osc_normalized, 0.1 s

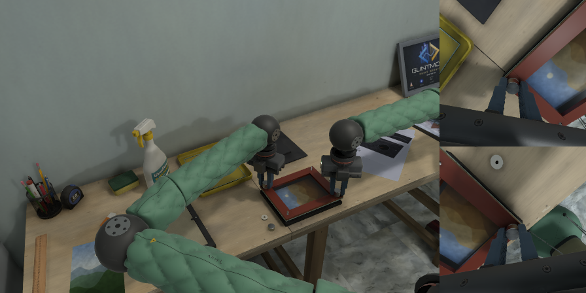R 551 -37 55, 0 0 -100, -56 -83 0, 20. L 693 134 54, 0 0 -100, -87 -49 0, 20. Camera -35 563 844, 75 -29 -60, -42 -90 -9

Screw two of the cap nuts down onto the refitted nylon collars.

[0.000, 0.000, 0.000, 0.000, 0.000, -0.332, 1.00, 0.002, 0.001, -0.002, 0.000, 0.000, -0.313, 1.00]
